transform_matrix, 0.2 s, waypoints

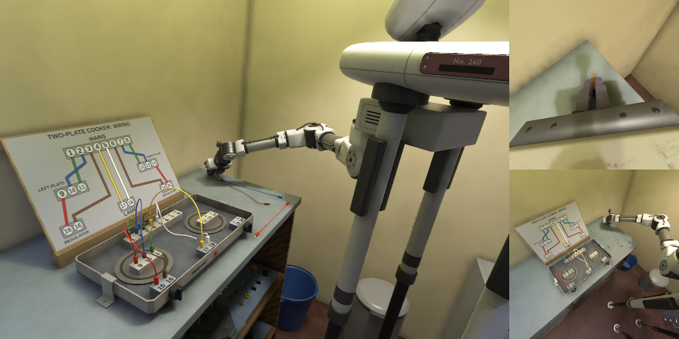R 957 146 16, 71 3 -70, 4 -100 0, 8. Base. Camera -227 710 539, 77 -53 -35, -54 -84 9
matrix: 0.703 0.039 0.710 0.957 0.027 -0.999 0.027 0.146 0.710 0.000 -0.704 0.016; gripper: 0.008
base: 0.000 0.000 0.000

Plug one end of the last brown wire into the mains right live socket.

matrix: 0.704 0.034 0.710 0.958 0.025 -0.999 0.023 0.144 0.710 0.002 -0.704 0.014; gripper: 0.000
base: 0.000 0.000 -0.001
